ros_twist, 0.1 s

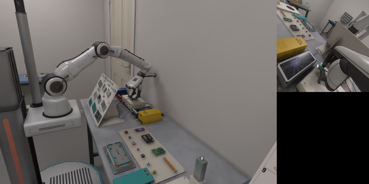R 613 63 91, -3 -2 -100, -93 -37 3, 1, tips 24 51 154, 26 83 156, 9 64 89, -14 61 79, -31 60 72. Base. Camera 96 -1029 590, 42 84 -33, 90 -44 4

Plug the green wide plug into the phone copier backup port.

twist: {linear: {x: 0.003, y: -0.008, z: 0.028}, angular: {x: 0.00, y: 0.00, z: 0.00}}
gripper: {position: 0.000}
thumb: {thumb_x: 0.000, thumb_y: 0.000, thumb_z: 0.000}
index: {index_x: 0.000, index_y: 0.000, index_z: 0.000}
middle: {middle_x: 0.000, middle_y: 0.000, middle_z: 0.000}
ring: {ring_x: 0.000, ring_y: 0.000, ring_z: 0.000}
little: {little_x: 0.000, little_y: 0.000, little_z: 0.000}
cmd_vel: {linear: {x: 0.000, y: 0.000}, angular: {z: 0.00}}
